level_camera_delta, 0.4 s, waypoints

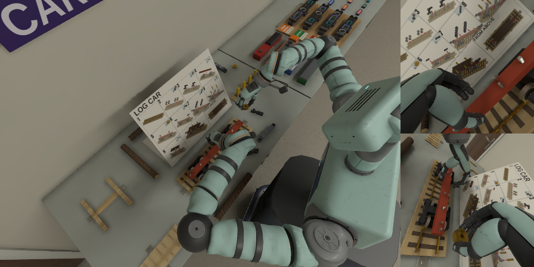R 155 715 532, 0 100 0, -95 0 -32, 16, tips 13 25 105, 19 55 105, 6 52 105. L 34 774 382, -2 100 2, 73 3 -68, 34, tips 13 -16 105, 20 -62 106, 5 -62 105. Base. Camera 1711, -4 87 49, 100 4 0

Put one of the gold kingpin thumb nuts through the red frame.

R428513415500522500485t501512497i499493498m500496499 L445459430498544499501t500500500i500500500m500500500 B500500500
